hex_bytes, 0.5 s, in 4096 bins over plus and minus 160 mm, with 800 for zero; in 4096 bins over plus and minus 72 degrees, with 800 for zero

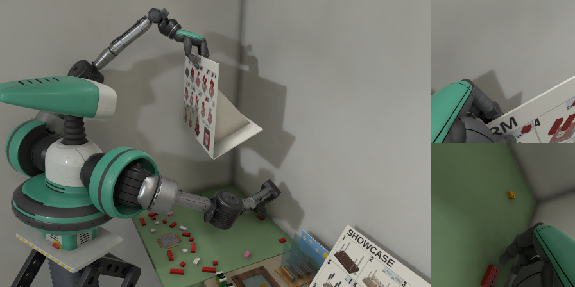R 221 848 1267, 29 94 20, -56 0 83, 22, tips 15 21 125, 15 72 126, 6 44 74, -10 40 66, -22 39 59. L -45 204 1206, 28 92 -29, -95 22 -21, 0, tips 15 -35 124, 21 -48 125, 5 -46 123, -12 -44 121, -28 -49 109. Base. Camera 878, 1 38 92, 100 -3 0

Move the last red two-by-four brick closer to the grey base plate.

83A8038AF800800800C37800800800800800800800800800800800800800800800800800800800800800FFF800800800800800800800800800800800800800800800800800800
